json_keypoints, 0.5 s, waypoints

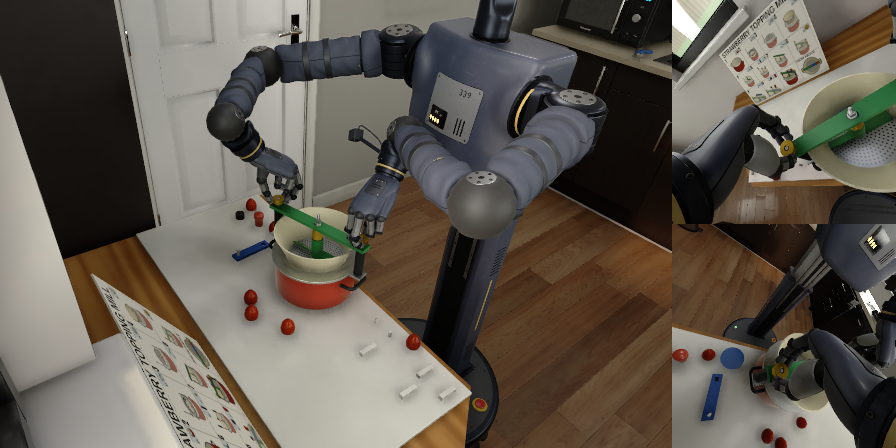R 437 -176 204, 0 0 -100, -95 32 0, 19, tips 14 29 124, 24 63 125, 6 65 125, -10 43 56, -22 42 51. L 371 39 203, 0 1 -100, -95 -32 -1, 19, tips 15 -27 124, 24 -60 125, 6 -61 126, -10 -43 56, -22 -41 51. Camera 925 634 827, -51 -63 -59, -80 59 6
{"right": {"points": [436.4, -176.3, 323.7, 455.4, -182.4, 203.7, 418.2, -169.6, 203.6], "thumb": [14.2, 29.4, 124.3], "index": [23.8, 62.9, 124.9], "middle": [6.1, 64.6, 124.9], "ring": [-10.0, 43.0, 55.6], "little": [-22.0, 41.7, 50.6]}, "left": {"points": [370.9, 37.8, 323.3, 352.9, 32.4, 203.2, 389.8, 44.9, 203.4], "thumb": [15.4, -26.6, 124.3], "index": [23.8, -59.9, 125.4], "middle": [6.2, -61.4, 125.5], "ring": [-9.8, -42.8, 56.3], "little": [-21.9, -41.5, 51.3]}}

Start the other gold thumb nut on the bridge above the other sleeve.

{"right": {"points": [436.5, -176.0, 322.5, 442.3, -187.2, 202.5, 431.2, -165.2, 202.5], "thumb": [15.4, 43.0, 120.4], "index": [22.8, 57.1, 123.1], "middle": [5.8, 58.4, 122.5], "ring": [-10.4, 42.4, 55.7], "little": [-21.6, 41.7, 50.5]}, "left": {"points": [370.8, 37.8, 321.8, 360.0, 43.8, 201.8, 381.9, 33.4, 201.7], "thumb": [15.4, -42.4, 119.9], "index": [22.7, -53.8, 123.4], "middle": [5.9, -53.3, 122.5], "ring": [-9.9, -43.0, 56.1], "little": [-21.2, -40.7, 52.0]}}
